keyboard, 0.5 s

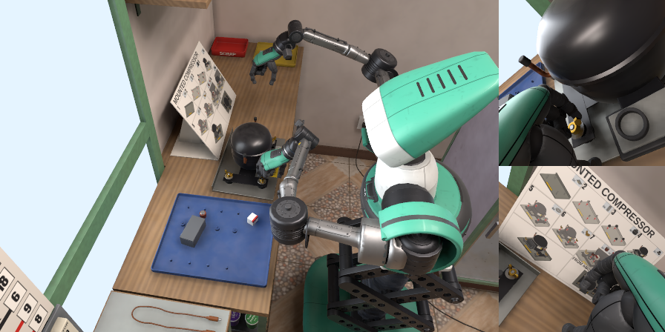R 52 809 1200, 1 100 0, -99 1 13, 30, tips 15 16 125, 15 78 125, 6 44 74, -10 40 66, -21 39 59. L 76 990 894, 0 100 0, 100 0 -10, 33, tips 15 -16 124, 13 -85 125, 6 -43 74, -10 -40 66, -22 -39 60. Base. Camera 1848, 0 73 69, 100 0 0

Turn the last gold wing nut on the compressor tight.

L> d16 s10 x12 index 3 8 0
